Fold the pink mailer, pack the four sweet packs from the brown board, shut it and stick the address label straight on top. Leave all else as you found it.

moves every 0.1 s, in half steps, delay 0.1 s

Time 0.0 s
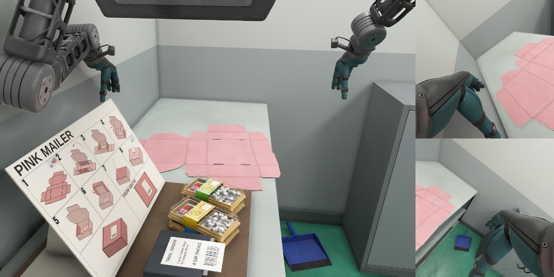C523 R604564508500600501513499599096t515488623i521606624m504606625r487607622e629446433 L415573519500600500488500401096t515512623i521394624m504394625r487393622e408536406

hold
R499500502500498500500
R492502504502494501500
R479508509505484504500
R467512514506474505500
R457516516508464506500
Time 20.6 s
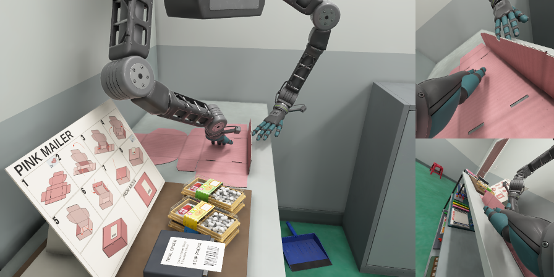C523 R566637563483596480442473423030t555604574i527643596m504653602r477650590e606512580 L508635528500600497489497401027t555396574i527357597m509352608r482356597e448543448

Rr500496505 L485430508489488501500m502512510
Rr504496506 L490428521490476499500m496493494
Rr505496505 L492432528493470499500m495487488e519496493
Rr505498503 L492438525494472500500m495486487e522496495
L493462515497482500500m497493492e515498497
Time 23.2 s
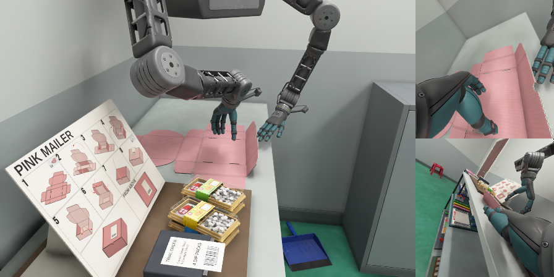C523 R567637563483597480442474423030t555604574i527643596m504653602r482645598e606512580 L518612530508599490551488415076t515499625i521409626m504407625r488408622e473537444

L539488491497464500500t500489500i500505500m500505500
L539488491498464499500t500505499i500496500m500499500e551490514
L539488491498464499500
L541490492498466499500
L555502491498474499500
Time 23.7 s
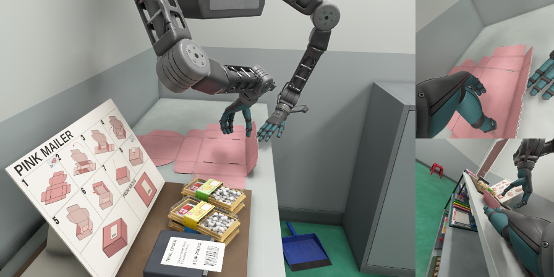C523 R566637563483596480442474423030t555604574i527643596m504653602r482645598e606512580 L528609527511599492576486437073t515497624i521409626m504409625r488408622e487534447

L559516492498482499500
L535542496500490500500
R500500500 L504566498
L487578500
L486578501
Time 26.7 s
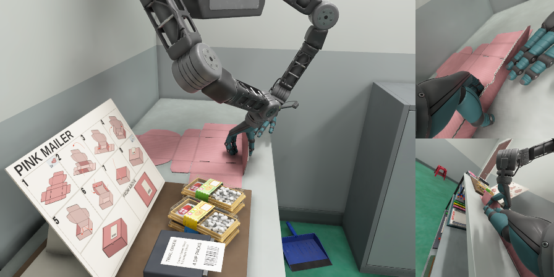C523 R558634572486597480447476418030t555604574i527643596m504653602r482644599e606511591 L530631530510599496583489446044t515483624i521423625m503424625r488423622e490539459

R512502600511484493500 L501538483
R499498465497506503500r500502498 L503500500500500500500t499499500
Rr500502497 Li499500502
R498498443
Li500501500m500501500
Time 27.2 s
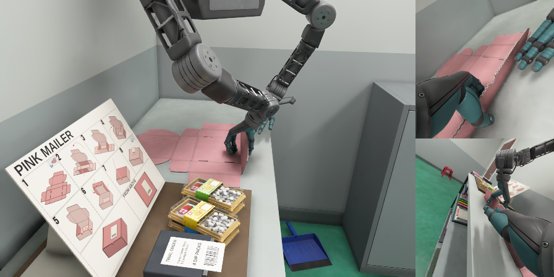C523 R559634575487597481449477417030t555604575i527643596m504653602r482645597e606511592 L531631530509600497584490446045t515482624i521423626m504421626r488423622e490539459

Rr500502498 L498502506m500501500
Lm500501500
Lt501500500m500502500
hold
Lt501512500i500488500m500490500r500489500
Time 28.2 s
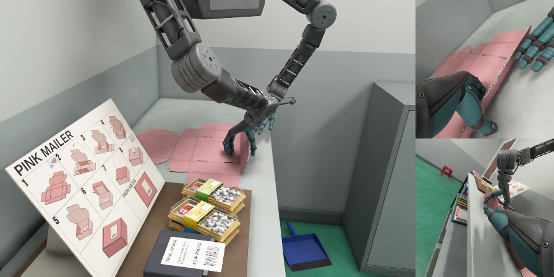C523 R559634576487597482449478417030t555604575i527643596m504653602r482646596e606511592 L530630530512599494583487446076t516498624i521405625m504410625r487411622e490539458

Rr500499501 L491498498497500497500t500492500i500508501m500503500r500505500
L493498499497500497500t500486500i500511501m500508500
L496504499t501485500i500511501m500508500
L497518500498500499500t500504500i501500500m500500501r500496500
R497500497 L496524502t500505500i501505500m500505500r500505500
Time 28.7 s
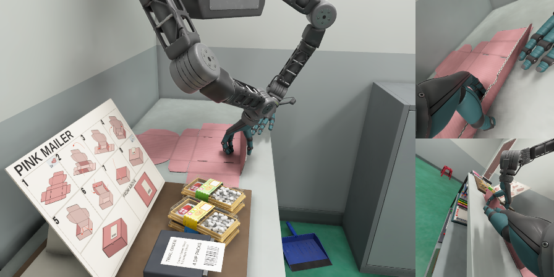C523 R559634576487597482449477417030t555604575i527643596m504653602r482645598e606511592 L528630530513599493583485446054t515485624i520416625m504415625r488415622e489539457

R492500491497502500500 L494524500i501505500r500505500
R487500484 L493524502i501505500m500505500r500505500
R486500480497504500500 L494524500i501505501m500504501r500505500
R487498481499504502500 L494524500m500504501
R486498483499504502500e499504483 L494524500t501492501i501501501m500500501r500505500
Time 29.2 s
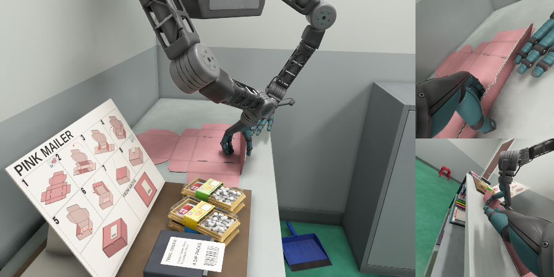C523 R556634572486597480447476419030t555604575i527643596m504653602r482645598e606512590 L527631531512599494584487447057t514494624i520422625m504421625r488421622e489539458

R486498483497504500500e498504480 L493524502t502479499i501507500m500502500
R486498483496504502500e497506485 L493524502t503468495i501512498m501504499
R489498488e499502492 L494524500t502470494i501512498m500504499
Re500500497 Li500513499m500506500r500503500
R500500497 Lt501488498i500505500m500504501r500508500
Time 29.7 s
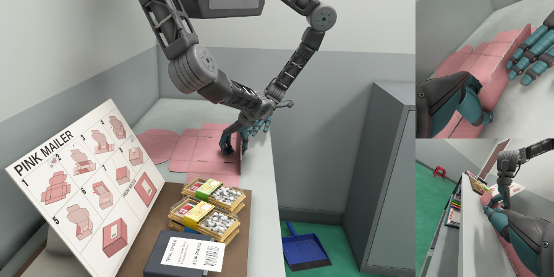C523 R553633568485596478445473421030t555604575i527643596m504653602r482645598e605513587 L526631532512599494583487446028t516475623i521435623m504428622r487423621e489539458

Lt500495500i500498502m500502502
Lt500499500i500494502m500498502
R502500520503498500500 Lt500502500i500492502m500497502r500504500
R505500559505492497500 Lt500502500i501491502
R506500592510486495500 Lt500503501i501490503m500496503
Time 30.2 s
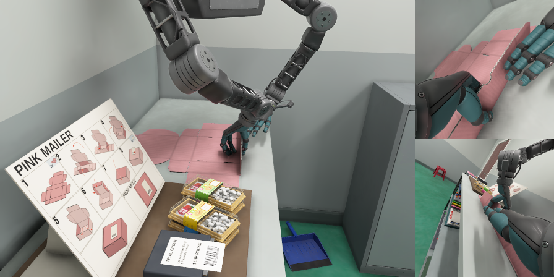C523 R553634570485597479446475420030t555604575i527643596m504653602r482645598e605513590 L526632532513599493583485446026t516477623i520440622m504432622r487432622e488540459

R506502605510484495500
R508502601510484495500 Lt500502501i500489503m500495503
R507502603510484495500 Lt500502500
R496500594510482495500
R475498576510480495500
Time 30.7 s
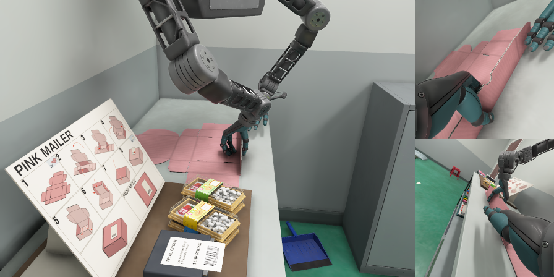C523 R556634598493599486458484411030t555604575i527643596m504653602r482645598e602513606 L526632532513599493583485446030t516480624i520440622m504432622r487433621e488539458

R448496553510476495500e475516542
R422492531511472496500e469524537 Li501489503
R406488512514468496500e464530533
R403486497514466496500
R408488485513464498500r498500500
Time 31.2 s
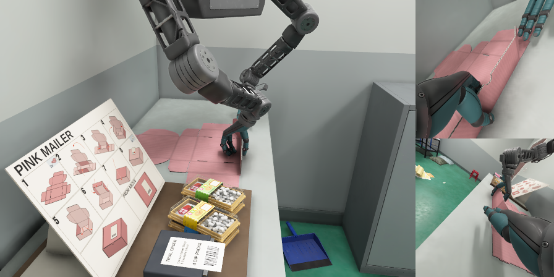C523 R538632608499600496482496402030t555604575i527643596m504653602r484645598e593520616 L526632532513599493583485446030t516481624i521440622m504432622r487433621e488539458

R413488476511464499500
R422486465510464501500r497501499
R432486453510464501500 Lt500501500
R447488439512464502500m500501499r499500500
R461488425513464503500r501500500
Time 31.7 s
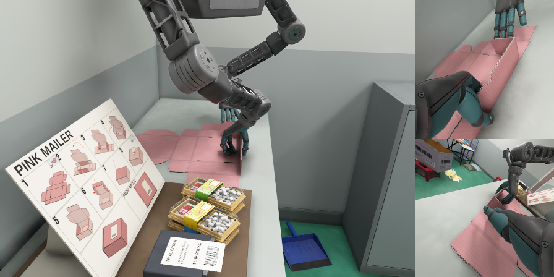C523 R517628599499600506516506402029t555604575i527643596m505652603r481645597e583531616 L526632532513599493583485447031t516482624i521440622m504432622r487433621e488539458

R482490414512466502500m499501498 Li500488503
R507492409509466502500m499502498r501500500
R515494442i500499501 L500514497497498497500t500495500i500491503m500496503
R501494514494504498500i500500501m500500499 L498506499495490496500t500486498i500495502m500498502
R480492570487522497500t499501500m500499501 L497500503497484495500t501478495i500501500m500502501
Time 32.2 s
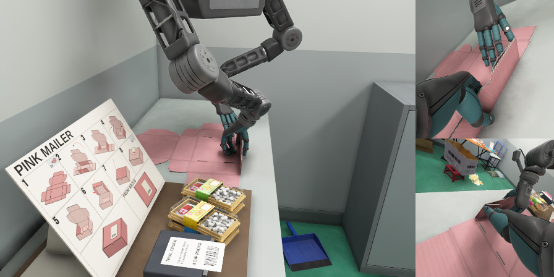C523 R515626581495599512540513409030t556603575i526642598m504655601r482645597e580534613 L526631532513599492584485448030t516480624i520439623m504431622r487433621e489539459

R470488585483530496500t500501500i501500500e492496522 L496494507497480495500t501480495
R468482565481528494500i501501499 L499490504497478495500t502479493i500506498m500504500
R464476546478524495500 L500492500498476496500t502480493i500506498m500503500
R460474532474522496500i500501499 L500496497498476496500t502477492i500510498m500508499r500505500
R460474526473520495500 L501498498498474496500r500506500
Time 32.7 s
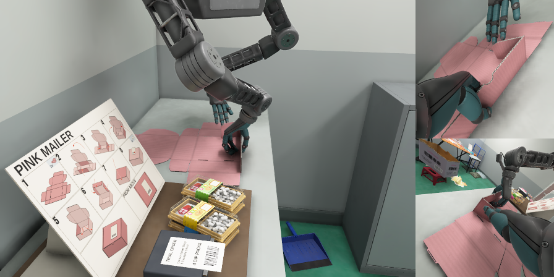C523 R508621597501600495517495402030t555604574i527644597m504654602r482645597e577535617 L528630532519598493591480465010t517465621i520444621m504435623r487433621e494537459

R453476518471518497500 L501498498498474496500t501481493i500506499m500507499r500506500
R438478508472516499500 L501498496498474496500t501482493i500509498m500506500r500506500
R429482500470514498500 L503498497498480499500t501482493i499510497r500505500
R426484498470514498500 L501500498498488499500t502482493i499513496m500504500r500505500
R442488498474512499500 Lt502481492i499515494m500504499r500505500
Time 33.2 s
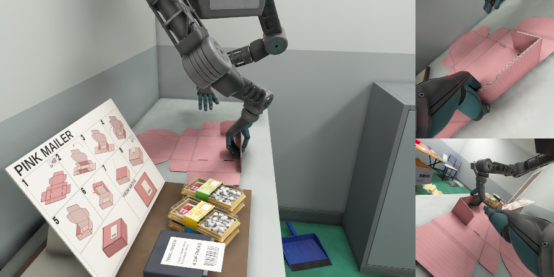C523 R493615599500595468502468405030t555604574i527644597m504654602r482645597e564542617 L529629531523597496596476485000t516459621i521445623m504445622r487443622e497535461

R471494497 Lt502482492
R493500499 Lt502486495i499512496m500502500r500503500
Lt502482493i498513495m500502500
Lt502479490i498514493m500503499
Lt502479490i499514493
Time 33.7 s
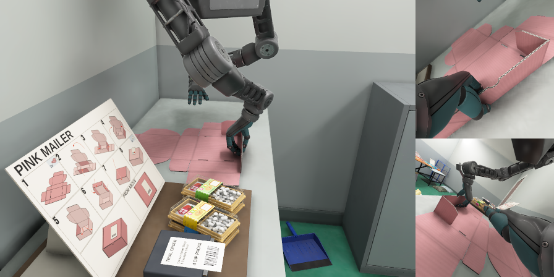C523 R487614598499592460498460408030t555604574i527644597m504654602r482645597e560543617 L529629531524597496596476486000t517460623i521447624m504446623r487447622e497535461

Lt502485494i499510496m500501500
R503502500 Lt502486494
hold
Lt502483494i500513495m501503500r500503500
hold
hold
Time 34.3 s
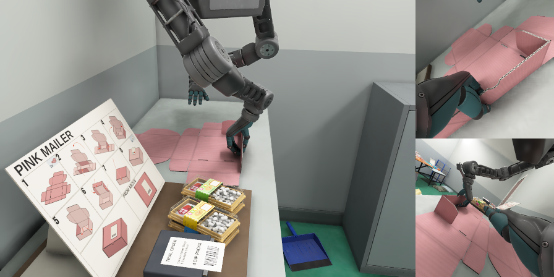C523 R487614598499592460498460408030t555604574i527644597m504654602r482645597e561543617 L529629531524597496596476486000t516461623i521447624m504447624r487449622e497535461

Lt502482492i499513494m500502499r501504498
hold
Rt509494503i499496504m500498502
Rt523470518i497486513m500490509r501495505 Lr500502499
Rt517440537i496477520m500476518r503485513
Rt485416546i496471521m500462520r504471520
Rt446412534m500465514
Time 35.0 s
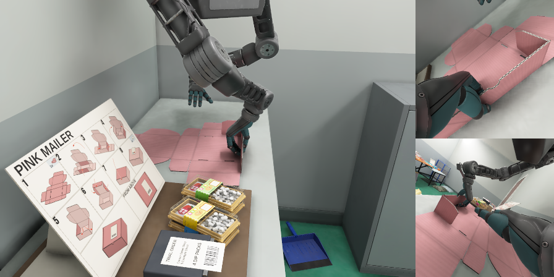C523 R487614598499592460498460408052t577566599i524627613m504637615r484635606e561543617 L529629531524597496596476486000t516461623i521448624m504447624r487449622e497535461

Rt443438515i498483508m500477506r502483509
Rt466466500i499492503m500490501r501487505
Rt487487497
Rt494495498r501494502 Lt503481492i499513494r501501500
hold
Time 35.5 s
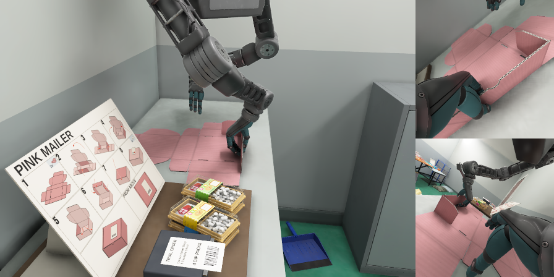C523 R487614598499592460498460408096t520488623i521606624m504607625r487607621e561543617 L529629531524597496596476486000t516461623i521448624m504447624r487449622e497535461

Rt496504501i500494501m500494500r500494500
R500506500494502500500t498516501i500483501m500487500r500487500
R502514501489504501500t499517501i500484501m500487500r500487500
R500518503486506501500i500487500m500487500r500487500
R500518503486506501500t500510499m500488500r500488500 L500498500
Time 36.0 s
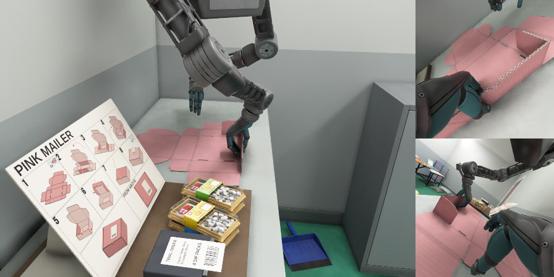C523 R487616598498589455496455411074t515503624i521590625m504594625r488594621e559544616 L529629531524597496596476485000t516461623i520448624m504447624r488449622e497535461

R500516503486504501500t500506500i500494500m500495500r500494500 L503480500
R502516501489504501500m500495500r500495500 L507460498
R502518501489504501500t500506500i500497500m500499500 L508452499i500514494r499500500
R502518501486506501500t500501500i500499500m500497500 L508450499t503479491i500515493
R500518503486506501500 L507450501500500497500t504476489i500517492m500503499
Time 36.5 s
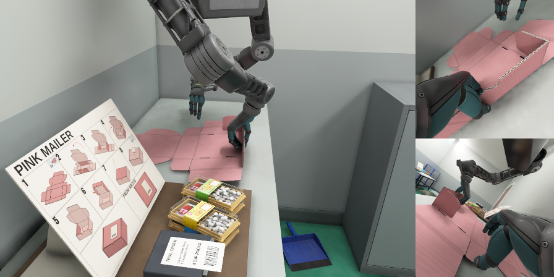C523 R487620598495583445493444417057t515512624i521583625m504585625r488584621e554546615 L530621531524597496596476486000t517461623i520448624m504447624r487449622e499532457

R500518503489504501500 L508450499t504474488i499518491e500488484
R500518503489504501500 L508450499t504473486i499519490m500504498e492498488
R500516503486506501500 L507452501t505472486i500520490m500505498r501502500e488506492
R502516501486506501500 L504470501e490506497
R502516501489504501500 L503488500
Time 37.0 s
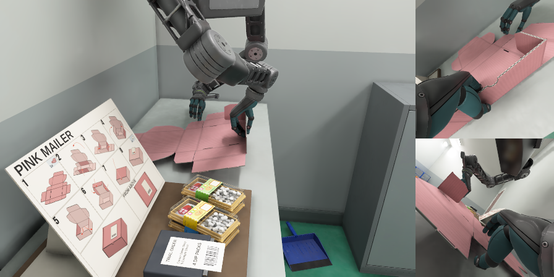C523 R487624598491575435490434425057t515511624i521582625m504583625r488583621e547548614 L533608531525597496596475486000t517460623i521448624m504448624r487449623e497531454

R500512500
R500504500497500500500
hold
Li499521489r500501500
hold
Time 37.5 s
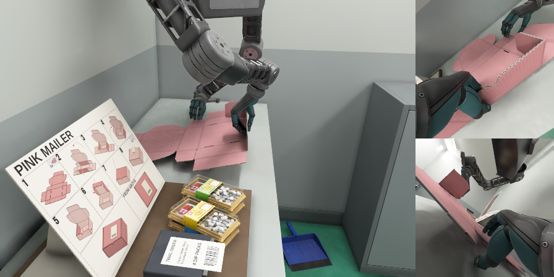C523 R487626598489572432489431429057t515511624i521582625m504583625r488583621e544548614 L533608531525597496596475485000t517461623i520448624m504448624r487449623e497531454

hold
R497492458 Li499521489m501504498r500499500
R492484420503498500500t500504500i500496500m500495500r500495500e543508458 L500504500
R495476420513492498500t501508500m500498500 L503528497
R497470445524490497500t500504500i500496500m500496500 L504554498r500501500
R499466455529492496500t500501500i500499500m499500500r500495500 L505566504m500502499r501507497
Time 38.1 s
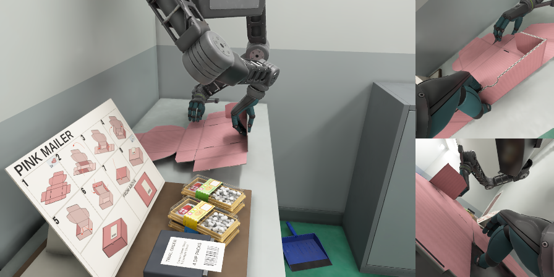C523 R486623585493577436491436424050t515515624i521579625m504580625r488579621e554549608 L533612530525597495596475486000t517461623i521448624m505448624r487448623e497533456

R501466443531496497500t501508500i500496500m500498500 L505568504502500501500
R500474432533500499500t502518497i500491499m500496499 L504568498r500503498
R496488428534502497500t502521497i500490499m500495499 L504564501502502501500m500503499r500501499
R494508424532500496500t503523494i500489498m500494499 L503546500500508500500
R491526421530500499500t502513497i500494499e505508460 L500524500500514500500
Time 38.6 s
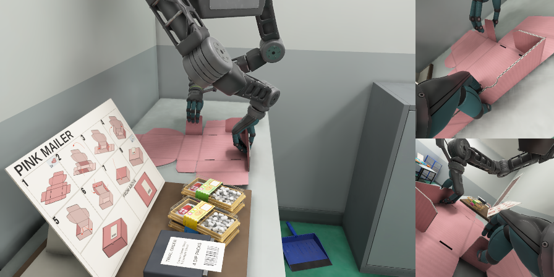C523 R486617570497593463491463408028t515529622i521569624m504575624r488575621e566546603 L535629530523597496596476484000t517461623i521448624m505448624r487450622e497537464

R491544424525500498500i500493499m500492499r500496500 L498510499m500501499r501504498
R493554431520500498500t499482505i500506502m500499502r500497500
R494538461513500500500t499478505i500506502m500500502 L498504499498502499500
R499522483t500475506i499502500r500495499 Lt502473487i498519490m500505497
Rt500474506r500493499
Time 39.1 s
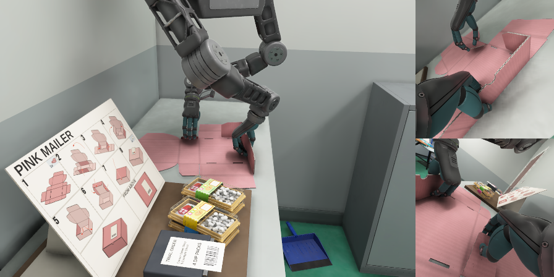C523 R484626555499598481492481402028t515531622i521573626m504573627r488575622e563549595 L534631530523597494595476479000t519461623i521448624m505449623r488455620e496537464

Rt500485502m500499499r500498500 Li498520490m500502500
Ri500499500m500499499
Rt500499500r500501500 Lm500500501
R500500503t500490498i500497499m500498499r500496500
R500498503t500497499i500496499m500497499r500495500 L501504498500500500500
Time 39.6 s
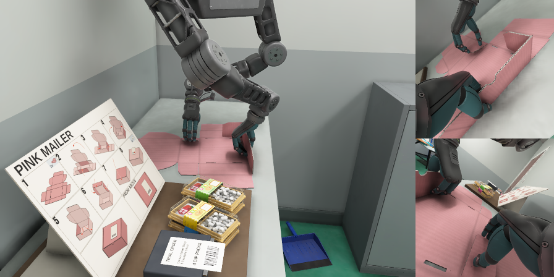C523 R484628555498598480491480402047t515510626i521572626m504572625r487571622e563549595 L534631530523597494595476479000t519461623i521448625m505450624r488455620e496537464

R497482510506492500500t500499499 L501504498500494500500
R493464518511486499500t500505500i500497500m500497500r500497500 L500504497500490500500t501472487i498521489r500498501
R492462525511486499500t500505500i500496500m500497500r500497500
R495470530511490499500t500505500i500495500m500495500r500496500
R496480541510494501500t500506500i500493500m500494500r500495500
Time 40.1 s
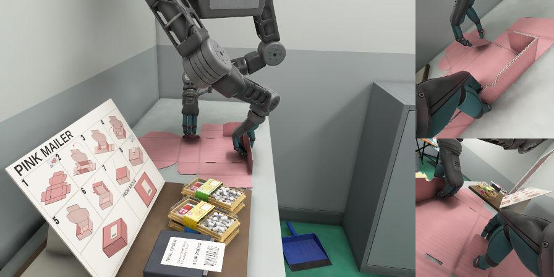C523 R483621559500599487500487401044t515509625i521568625m504568625r488565622e563548600 L535631530523597496596476483000t518461623i521448624m504449624r488453621e497537464

R497486547510498501500t500506499i500492499m500494500r500494500
R497494544508500499500
R496498536506500500500m500496499
R494500526504502501500
R494504519504502501500
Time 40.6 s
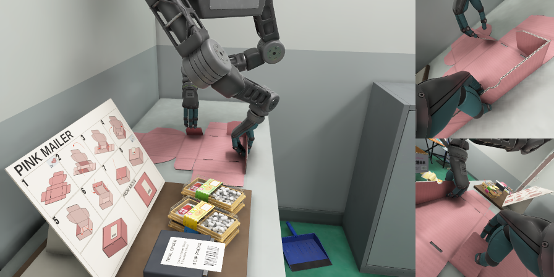C523 R483618568501600492502492400034t515516624i522567626m504564625r488559622e563547604 L534631531523597496596477483000t518461623i522448625m504448625r488450622e497537464

R494506516r500499500
R494508516
R493508518506502502500
R493508515 Lt501473486r501504498
R493508518
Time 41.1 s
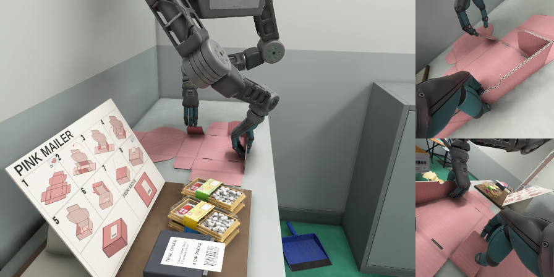C523 R483617569501600493502493400036t515516624i522568626m505565625r488558622e563547605 L534631531522597496596477483000t518460623i522448625m504448625r488450622e497537465

R494508519505502504500 L508506491498498496500
R502504510503502515500 L505506491500494497500
R511502509503502531500 L505506491500490497500
R513502509501500533500 L505506491498492499500r500503499
hold
